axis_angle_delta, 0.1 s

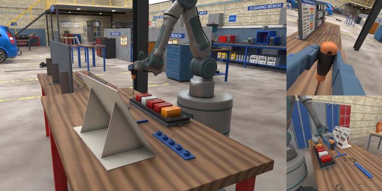R 343 -276 1081, -7 -97 -24, -99 9 -5, 33. Base. Camera 1087 1058 1301, -50 -83 -25, -86 51 1

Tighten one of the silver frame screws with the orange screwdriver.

position: -0.1 -0.8 -3.5; rotation: -0.36 0.87 0.34 3.4; gripper: 2.8
base: 0.0 0.0 0.0
